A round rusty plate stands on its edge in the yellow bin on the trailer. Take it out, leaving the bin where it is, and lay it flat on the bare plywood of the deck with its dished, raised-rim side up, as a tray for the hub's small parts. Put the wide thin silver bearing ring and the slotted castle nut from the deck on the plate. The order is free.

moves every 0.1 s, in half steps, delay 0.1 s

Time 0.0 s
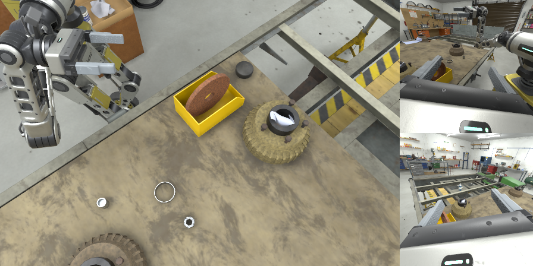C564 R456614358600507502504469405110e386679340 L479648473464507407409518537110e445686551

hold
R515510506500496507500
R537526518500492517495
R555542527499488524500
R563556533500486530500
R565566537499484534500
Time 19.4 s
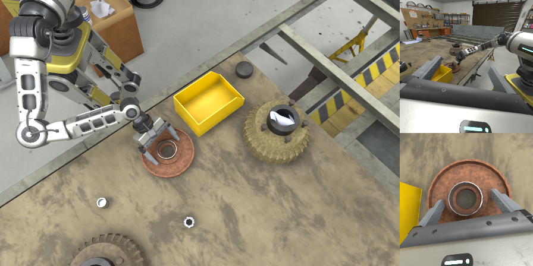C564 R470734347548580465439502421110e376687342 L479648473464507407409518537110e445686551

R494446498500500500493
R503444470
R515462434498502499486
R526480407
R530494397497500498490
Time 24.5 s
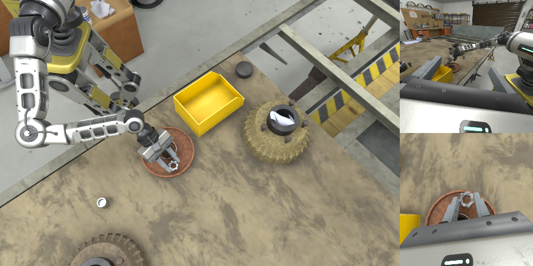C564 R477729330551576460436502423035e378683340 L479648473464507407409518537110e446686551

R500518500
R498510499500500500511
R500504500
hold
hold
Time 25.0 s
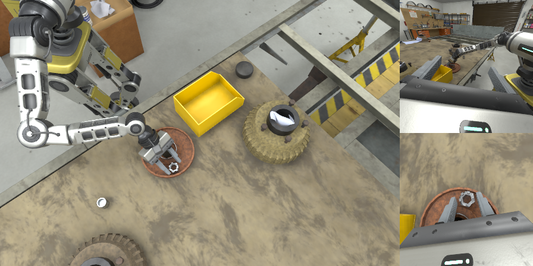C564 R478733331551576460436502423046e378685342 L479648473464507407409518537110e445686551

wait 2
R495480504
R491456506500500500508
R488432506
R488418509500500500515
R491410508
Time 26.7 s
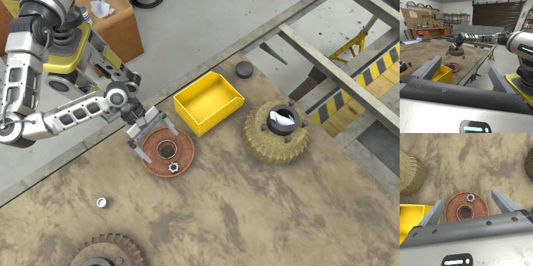C564 R472698335551576460436502423110e376667335 L479648473464507407409518537110e445686551

hold
hold
hold
hold
hold
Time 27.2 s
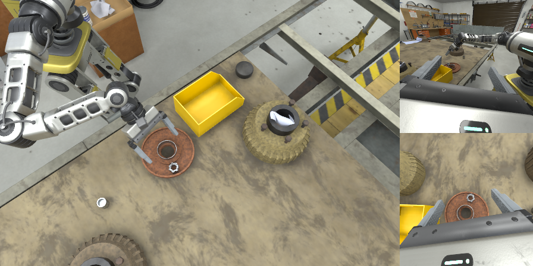C564 R472698335551576460436502423110e376667335 L479648473464507407409518537110e445686551

done
